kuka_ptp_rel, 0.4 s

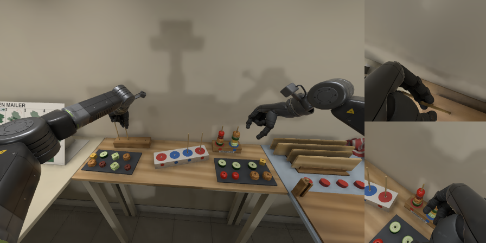R joints 90 51 -69 92 -88 68 -152, 539 -181 243, -11 33 -94, 94 34 1, 31, tips 15 15 124, 15 78 125, 6 43 75, -10 40 67, -21 39 59. L joints 95 40 -93 60 57 -82 78, 641 414 138, 0 0 -100, -55 -83 0, 8, tips 14 -28 125, 20 -52 124, 6 -50 124, -10 -40 61, -21 -40 55. Torso joints 333. Base. Camera 90 15 546, 83 14 -54, 16 -99 0

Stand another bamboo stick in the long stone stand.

R: GRIP(31.0)
L: GRIP(1.9)
L: SET_thumb({thumb_x 0.1, thumb_y -6.4, thumb_z -0.2})
